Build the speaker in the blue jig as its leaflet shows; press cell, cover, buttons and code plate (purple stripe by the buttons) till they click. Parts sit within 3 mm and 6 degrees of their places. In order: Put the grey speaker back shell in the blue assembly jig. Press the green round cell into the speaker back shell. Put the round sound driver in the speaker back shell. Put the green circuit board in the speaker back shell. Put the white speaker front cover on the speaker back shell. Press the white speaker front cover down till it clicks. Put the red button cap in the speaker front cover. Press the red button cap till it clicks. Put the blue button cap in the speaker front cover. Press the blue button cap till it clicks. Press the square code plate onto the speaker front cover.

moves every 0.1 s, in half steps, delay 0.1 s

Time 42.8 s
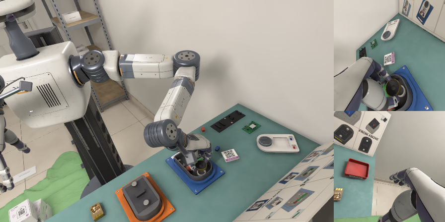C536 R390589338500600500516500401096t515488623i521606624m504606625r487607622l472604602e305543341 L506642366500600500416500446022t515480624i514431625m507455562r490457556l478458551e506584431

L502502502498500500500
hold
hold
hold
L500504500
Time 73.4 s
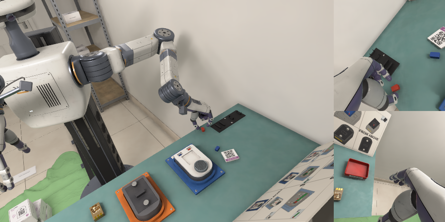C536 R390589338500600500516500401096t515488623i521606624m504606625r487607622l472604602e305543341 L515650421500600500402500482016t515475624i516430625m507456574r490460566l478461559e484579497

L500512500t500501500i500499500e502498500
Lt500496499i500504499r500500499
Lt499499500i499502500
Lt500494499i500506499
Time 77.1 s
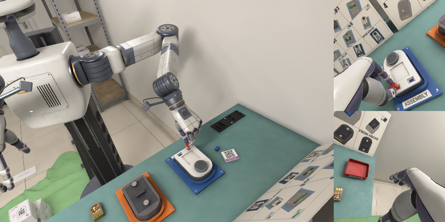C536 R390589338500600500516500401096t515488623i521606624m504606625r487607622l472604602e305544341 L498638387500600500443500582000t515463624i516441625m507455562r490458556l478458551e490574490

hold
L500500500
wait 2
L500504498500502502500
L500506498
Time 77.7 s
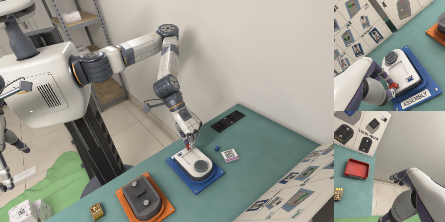C536 R390589338500600500516500401096t515488623i521606624m504606625r487607622l472604602e305544341 L498639387500600500443500582000t515463624i516441625m507455562r490458556l478458551e490574489

L500506500
L500506500
L500506500
L500506500
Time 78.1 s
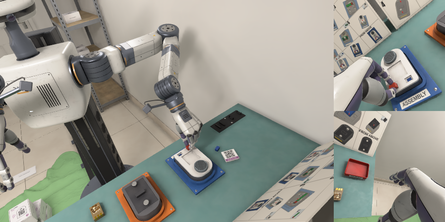C536 R390589338500600500516500401096t515488623i521606624m504606625r487607622l472604602e305544341 L498640387499600500444500583000t515463624i516441625m507455562r490458556l478458551e490574489

hold
L500502500
hold
hold
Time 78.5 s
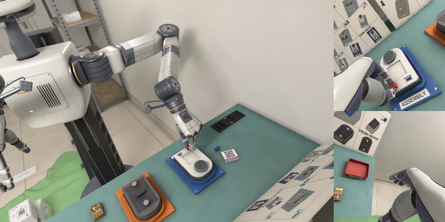C536 R390589338500600500516500401096t515488623i521606624m504606625r487607622l472604602e305544341 L498641387499600500444500583000t515463624i516441624m507455562r490458556l478458551e490574489

L500500500t501492498i501507498r500499500
Lt500498500i500502500r500499500
Lt500502500i500498500r500501500
L500498500t500503500i500497500r500501500
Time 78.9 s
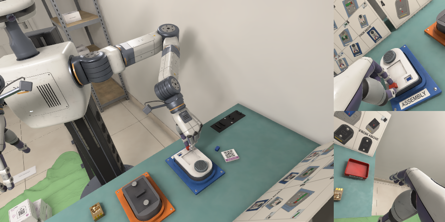C536 R390589338500600500516500401096t515488623i521606624m504606625r487607622l472604602e305544341 L498641387499600500444500583001t515464624i516440625m507455562r490457556l478458551e490574489

hold
L500494500
L500484500t500503500m500501504r500500503l500502503
L500474502t500503500i499499500r500501503
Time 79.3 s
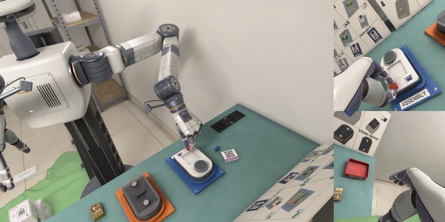C536 R390589338500600500516500401096t515488623i521606624m504606625r487607622l472604602e305544341 L498640387499600500444500583005t515467624i516438625m507455562r490458556l478458551e490574489

L493482515t500503500i499499500m500501508r500501507l501502506e488500519
L485496527i499499500m500500505l500500504e481502528
L488502521l501500503e484502521
Lm500500502r500501503l500500502
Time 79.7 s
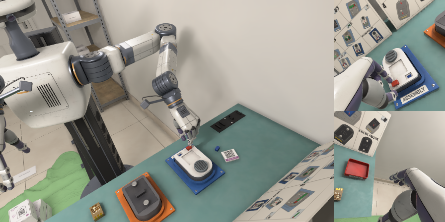C536 R390589338500600500516500401096t515488623i521606624m504606625r487607622l472604602e305543341 L496637391499600500444500583008t515470624i515436625m507457570r490459563l478460556e488573493

Lt500501500m500500502r500500502
L500500500r500500502l500500502
Lm500500502
L500504500m499500502r500500501
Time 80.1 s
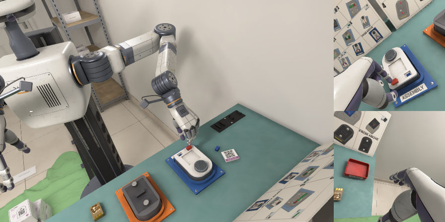C536 R390589338500600500516500401096t515488623i521606624m504606625r487607622l472604602e305544341 L496637391499600500444500583009t514470624i515436625m507457572r490460565l478460558e487573494

L500510500m499500502l501501501
L500514500
L500516500
L500514500
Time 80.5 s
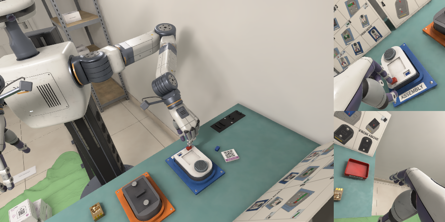C536 R390589338500600500516500401096t515488623i521606624m504606625r487607622l472604602e305544341 L496639391499600500444500583009t514471624i515436625m506457573r490460566l479461560e487573493

L498516500i500499501
L500516500502500500500i500498501
L500516502
L498508502i499496501
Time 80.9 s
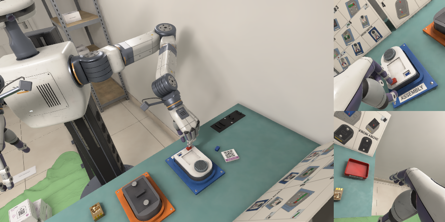C536 R390589338500600500516500401096t515488623i521606624m504606625r487607622l472604602e305543341 L496640391501600499444501583008t514471624i516438625m506457574r490460566l479461560e487574493

L498496502
L500492502i499496501
L500492500
Li500501500
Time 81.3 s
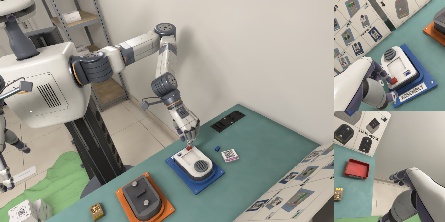C536 R390589338500600500516500401096t515488623i521606624m504606625r487607622l472604602e305544341 L496639391500600500444500583010t514471624i515434626m506457574r490460566l479461560e487573493

hold
hold
L520484500500494500500t501507501i500494500
L542470500500488500500t501508501i500492500e500504502
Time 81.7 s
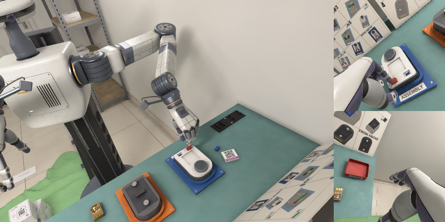C536 R390589338500600500516500401096t515488623i521606624m504606625r487607622l472604602e305544341 L496638391500600500444500583009t514471624i515435626m506457574r490460566l479461560e487573493

L574474503500478500500e502506496
L598490503500470500500e511504487
L610506502500466500500e516504477
L604518502500468500500e519508474
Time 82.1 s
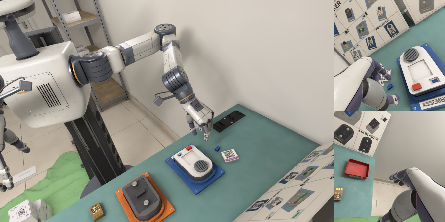C536 R390589338500600500516500401096t515488623i521606624m504606625r487607622l472604602e305543341 L512634392500600500430500572021t515478625i515428626m506457574r490460566l479461560e488573492

L568542500500478498500
L530560501500488498500
L506560501
L500546500
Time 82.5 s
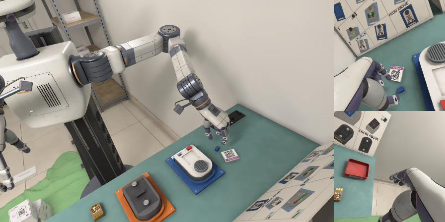C536 R390589338500600500516500401096t515488623i521606624m504606625r487607622l472604602e305543341 L524643392499600500421499561021t515478625i515428626m506457574r490460566l479461560e492575487

L500526500
hold
hold
hold
L498516500t500493500i500506500
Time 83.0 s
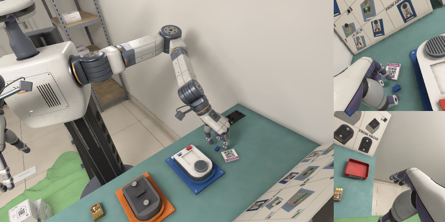C536 R390589338500600500516500401096t515488623i521606624m504606625r487607622l472604602e305543341 L524648392500600500421500561021t515478625i515428626m506457574r490460566l479461560e493575486

L498530500
L500526500500502500500t500493500i500506500
Lt500498499i500502499
Lt500494498i500506498r500500499l500500499
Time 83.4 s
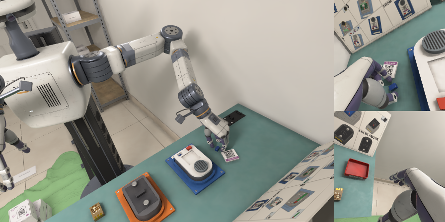C536 R390589338500600500516500401096t515488623i521606624m504606625r487607622l472604602e305543341 L524652392500600500421500562012t515472625i515433626m506457574r490460566l479461560e493575485

Lt499500500i500501500r499500500l500499500
Lt500495499i500505499r500500499l500500499
Lt500502501i500498501r500500501l500500501
Lt500497500i500503500
Lt500498501i500502501
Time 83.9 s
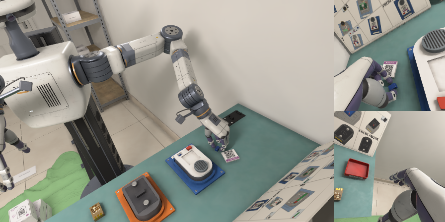C536 R390589338500600500516500401096t515488623i521606624m504606625r487607622l472604602e305543341 L524652392500600500422500562007t515469624i516436625m506457574r490460566l479461559e493575485

Lt500496500i500504500
Lt500496500i500504500
Lt500495500i500505500
Li500505500
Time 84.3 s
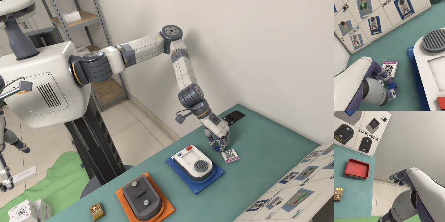C536 R390589338500600500516500401096t515488623i521606624m504606625r487607622l472604602e305543341 L524652392500600500422500562002t515465624i516440626m506457574r490460567l479461560e493575485

Lt500497499i500504499r500500499l500500499
Lt501491496i502508496m500500498r500500497l500500498
Lt501486494i502513494m501500497l501500497
Lr500500497
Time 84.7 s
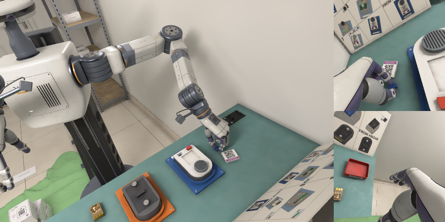C536 R390589338500600500516500401096t515488623i521606624m504606625r487607622l472604602e305543341 L524652392500600500422500562000t515464624i516442625m506457573r490460565l478461559e493575485

Lm500500497r500500497l501499497
Lm500500497r500500497
Lm500500497r500500497l500500498
Lm500500497r500500497l500500498
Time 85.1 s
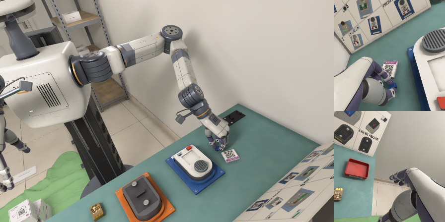C536 R390589338500600500516500401096t515488623i521606624m504606625r487607622l472604602e305543341 L524652392500600500422500562000t515463624i516442625m507456569r490460561l479460555e493575485

hold
L500490500m500500497r500499497l500499498
L500460500e491504515
L494432499m500500497l500499498
L478414494500504500500
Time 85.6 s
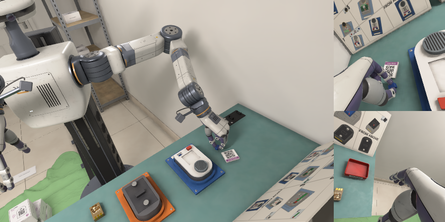C536 R390589338500600500516500401096t515488623i521606624m504606625r487607622l472604602e305543341 L524649392500600500422500562000t515463624i516442625m507456566r490459558l479460553e493575486

L457422488500510500500m500499498r499499499
L426452477500518502500
L400484470500522502500e505500492
L391498466500524502500t502487496r500499499l500499499e512504483
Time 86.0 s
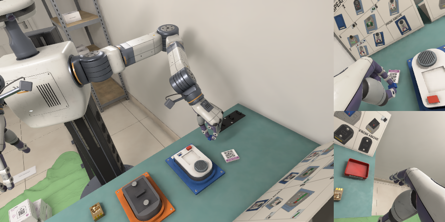C536 R390589338500600500516500401096t515488623i521606624m504606625r487607622l472604602e305543341 L516634389500600500426500567000t515463624i516442625m507455563r490458557l478459552e491573489

L395502468500524500500e514506479
L408506471500522502500e517506473
L430514479500516502500e517502473
L461526488500510502500
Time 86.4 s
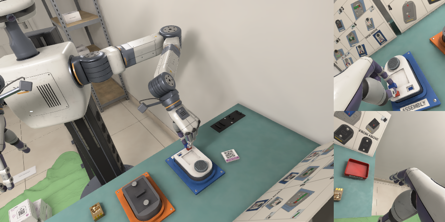C536 R390589338500600500516500401096t515488623i521606624m504606625r487607622l472604602e305543341 L494634383499600500438500578000t515463624i516442625m507455563r490458556l478458551e494575484

L484532497
L498522500
hold
hold
